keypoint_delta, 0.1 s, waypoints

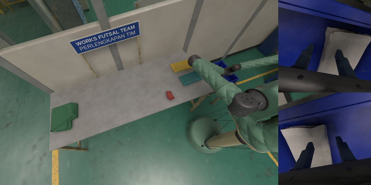R 995 1402 964, -10 95 29, 31 30 -90, 50. L 833 1404 908, -9 95 28, -31 -30 90, 50. Base. Camera 2160, -8 88 46, 100 9 0

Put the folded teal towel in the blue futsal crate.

R500485497499499501499500501 L501484497499499502499501502 B500499500
